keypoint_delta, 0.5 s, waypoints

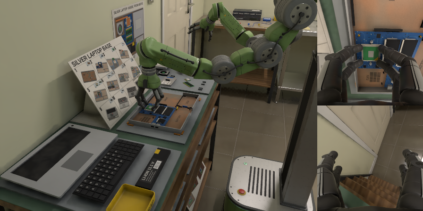R 270 433 1803, -29 71 65, 94 35 3, 126, tips 18 -74 147, 18 74 147, -18 74 147, -18 -74 147. L -44 557 1039, 0 100 0, 94 0 -35, 30, tips 18 23 147, 18 -22 147, -18 -23 147, -18 22 146. Base. Camera 1392, 0 47 88, 100 1 0

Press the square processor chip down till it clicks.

R500500500t500500500i500500500m500500500r500500500 L501493500485500505514500494t500492500i500509500m500510500r500493501 B500500500
